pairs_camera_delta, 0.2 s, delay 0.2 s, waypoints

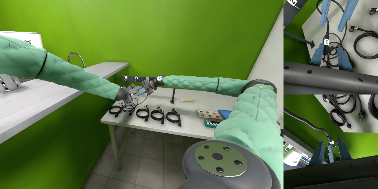R -34 -16 808, -86 43 29, 40 90 -16, 33. L -87 16 786, 25 11 96, 45 87 -21, 34. Camera 541, 0 -89 -46

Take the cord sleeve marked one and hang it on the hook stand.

R: position x=-18 y=+6 z=+5 | L: position x=+0 y=+0 z=+0 rotation rx=+0.2 ry=+0.1 rz=-0.1 grip=-34
